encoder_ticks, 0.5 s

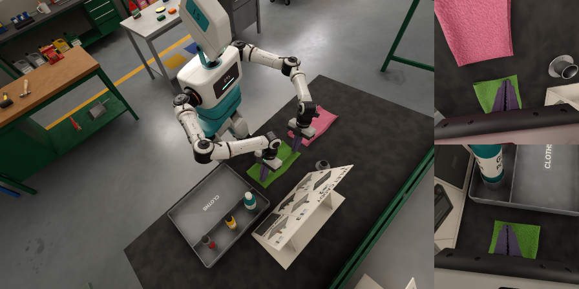R joints 91 34 -105 89 -98 93 -23, 491 -256 25, -4 -33 -94, -98 19 -2, 2. L joints 80 11 -87 63 -88 75 -51, 545 -17 26, -3 -28 -96, 98 -19 3, 2. Torso joints 339. Base. Camera 779 -655 1044, -49 35 -80, 77 60 -21
3083,2433,855,3058,935,3104,1781,2,2961,2173,1062,2768,1052,2902,1468,2,339,0,0,2048

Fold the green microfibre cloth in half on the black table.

3082,2433,855,3058,935,3104,1782,0,2961,2170,1061,2768,1051,2903,1470,0,338,0,0,2048
